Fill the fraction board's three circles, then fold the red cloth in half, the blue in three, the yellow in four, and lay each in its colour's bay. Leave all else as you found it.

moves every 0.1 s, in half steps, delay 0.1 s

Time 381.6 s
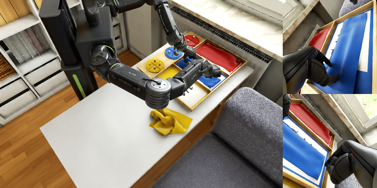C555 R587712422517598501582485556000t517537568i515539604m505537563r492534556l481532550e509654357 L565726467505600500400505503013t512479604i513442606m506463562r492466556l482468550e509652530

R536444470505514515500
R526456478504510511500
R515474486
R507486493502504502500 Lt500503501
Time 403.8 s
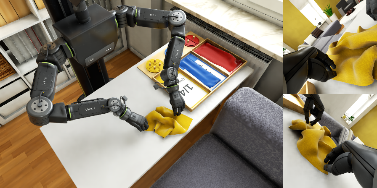C555 R493728359524597490590474464002t512532604i520547605m505547606r492534556l482533550e394668349 L535728378508597475470526592003t513469604i520454605m505453605r492466556l482467550e540663478

R473504493t499493501
R473504493
R475504493 Lt500505501
R475504493
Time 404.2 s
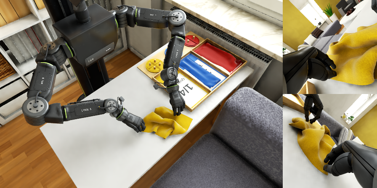C555 R490728358524597490589474464003t513531604i520547605m505547606r492534556l482533550e390668349 L535728378508597475470526592003t513469605i520454605m505453605r492466556l482467550e540663478

R475504493
R473504493 L500502500
R473504493
R472504495 Lt500504500
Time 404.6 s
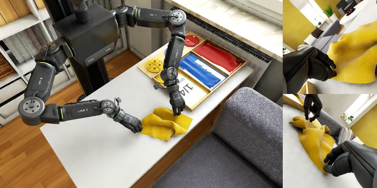C555 R487728357524597490590474464004t513531604i520547605m505547606r492534556l482533550e386668349 L535728378508597475470526592003t513469605i520453605m505453605r492466556l482467550e540663478

R473504493t499495502 L500504502
R473504493
R475504493
R475504493
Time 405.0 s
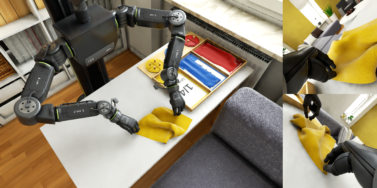C555 R482728356524597490589474464003t513532605i520547605m505547606r492534556l482533550e382667349 L535728378508597475470526592003t513469604i520454605m505453605r492466556l482467550e540663478

R476504496
R480502496t498493501
R484502497 Lt499503501
hold
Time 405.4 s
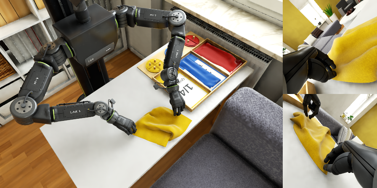C555 R479728355524597490590474464002t513532605i520547605m505547606r492534556l482533550e378667349 L535728378508597475470526592003t513469604i520454605m505453605r492466556l482467550e540663478

hold
hold
Lt500503501
hold
Lt500502501
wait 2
Rt499495501
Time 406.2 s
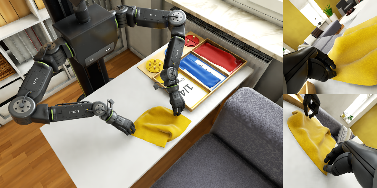C555 R478728354524597490590474464003t512531605i520547605m505547606r492534556l482533550e377667349 L535728378508597475470526592003t513468605i520454605m505453605r492466556l482467550e540663478

L500498500
L500494500
L500484500
L500468500
Rt499496501 L498454502t500499500
L498446502
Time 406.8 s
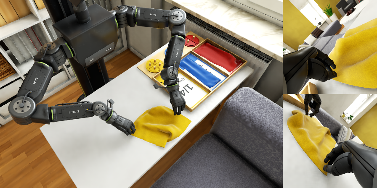C555 R478728354524597490590474464004t512531605i520547605m505547606r492534556l482533550e377667349 L535726378508597476470526592005t512470605i520454605m505453605r492466556l482467550e540662478

L493446507500502500500t500498499
L489452516502502500500
Rt499497501 L479464529504504503500e500466520
L468476541506506503500
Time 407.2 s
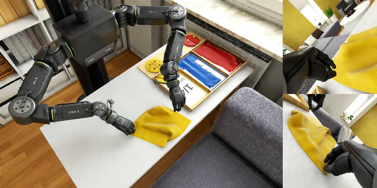C555 R478728354524597490590474464003t512531605i520547605m505547606r492534556l482533550e377667349 L534718379508597476471526592002t513468604i520453605m505453605r492466556l482467550e541657480

L461484550508508503500
L456490555508510501500
Rt500497501 L455494557510510502500
L455494557508508503500
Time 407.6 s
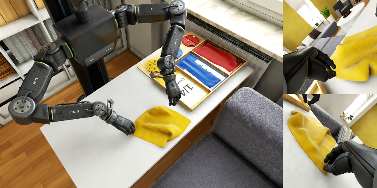C555 R478728354524597490590474464003t512531605i520547605m505547606r492534556l482533550e377667349 L529715386506597479474522594002t513468604i520454605m505453605r492466556l482467550e541653485

L459496550508508503500
Rt500497500 L469496539506506503500e500486522
L477498526
hold
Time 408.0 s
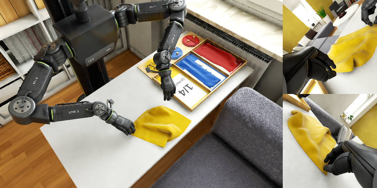C555 R478728354524597490590474464003t512532605i520547605m505547606r492534556l482533550e377667349 L523715393504598482478519596002t513468604i520454605m505453605r492466556l482467550e542652490

hold
hold
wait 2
Rt500498501 L492500499504500501500
L483502493508498501500
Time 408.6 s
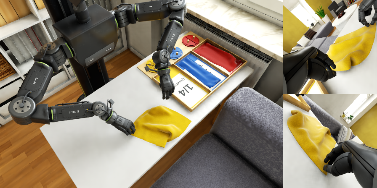C555 R478728354524597490590474464003t513531604i520547605m505547606r492534556l482533550e377667349 L522715395504598482478518596002t513468604i520454605m505453605r492466556l482467550e541650491

L468504484516496503500
L454506475523494506500
L442508469529492507500
L435510466533492508500
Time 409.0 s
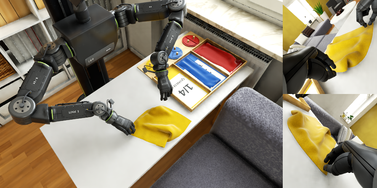C555 R478728354524597490590474464003t513532605i520547605m505547606r492534556l482533550e377667349 L518715393502599489476511596002t513468604i520454605m505453605r492466556l482467550e540649486

L433512466533490508500
Rt500498500 L437514468531492508500e462480406
L449516477525494507500
L464520483517496505500
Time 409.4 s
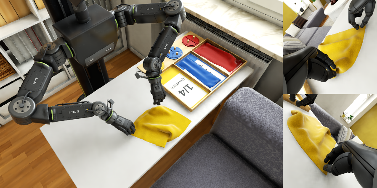C555 R478728354524597490590474464003t513532604i520547605m505547606r492534556l482533550e377667349 L508717388498600506471494596002t513468604i520454605m505453605r492466556l482467550e536645471

L479524492
L489528496
Rt499499501 L496530501
L498530502
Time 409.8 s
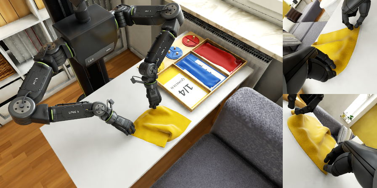C555 R478728354524597490590474464003t513532604i520547605m505547606r492534556l482533550e377667349 L504721386496599514470486594002t513468604i520454605m505453605r492466556l482467550e533645464

L500530502
L500528502
L500524502
L500518502
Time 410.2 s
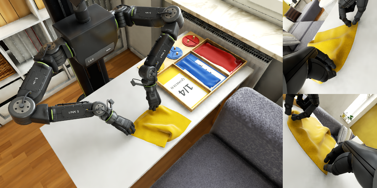C555 R478728354524597490590474464002t513532605i520547605m505547606r492534556l482533550e377667349 L504725386496599514470486594002t513468604i520454605m505453605r492466556l482467550e533648463

hold
hold
Rt500497501
hold
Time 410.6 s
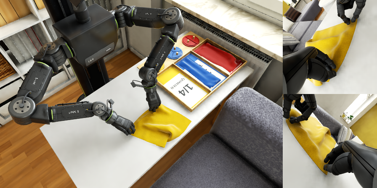C555 R478728354524597490590474464002t513532604i520547605m505547606r492534556l482533550e377667349 L503728386496599514470486594002t513468604i520454605m505453605r492466556l482467550e533650463

hold
Rt500497500
hold
hold
L500500502
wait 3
R500504502
R498502502 L500502502
R497502504500502500500 L499502504500498500500
R495502507t500497501 L495500505500496500500
